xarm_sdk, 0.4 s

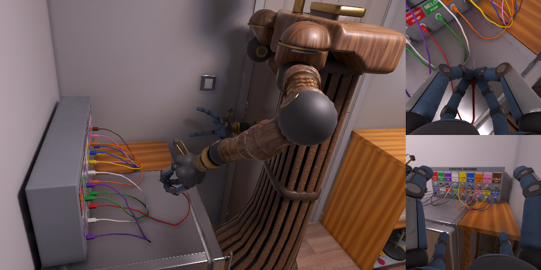R 318 -180 155, 88 45 17, 44 -59 -68, 195, tips 0 -110 179, 109 0 179, 0 109 179, -109 0 179. L 486 260 136, 61 -36 -71, 7 -86 50, 13, tips 0 14 175, 12 0 174, 3 -18 176, -18 3 176. Base. Camera 485 1170 810, -11 -88 -45, -99 7 10
right.set_servo_cartesian([317.7, -180.0, 155.2, -75.8, -45.6, -72.9])
right.set_gripper_position(850)
right.move_thumb(0.0, -109.6, 178.9)
right.move_index(109.4, 0.0, 179.0)
right.move_middle(0.0, 109.4, 179.0)
right.move_ring(-109.4, 0.0, 179.0)
left.set_servo_cartesian([486.0, 260.1, 136.0, 144.8, -29.8, 23.9])
left.set_gripper_position(54)
left.move_thumb(0.0, 14.2, 175.2)
left.move_index(12.0, -0.1, 173.6)
left.move_middle(3.3, -17.9, 176.1)
left.move_ring(-17.6, 3.5, 175.9)
base.move(0.0, 0.0, 0.0)

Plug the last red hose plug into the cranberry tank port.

right.set_servo_cartesian([317.5, -179.8, 155.4, -76.0, -45.6, -72.9])
left.set_servo_cartesian([534.9, 349.8, 153.3, 145.7, -29.2, 39.0])
left.set_gripper_position(0)
left.move_thumb(0.0, 14.3, 174.7)
left.move_index(11.6, 0.0, 172.9)
left.move_middle(0.1, -12.1, 173.1)
left.move_ring(-11.9, -0.1, 173.0)
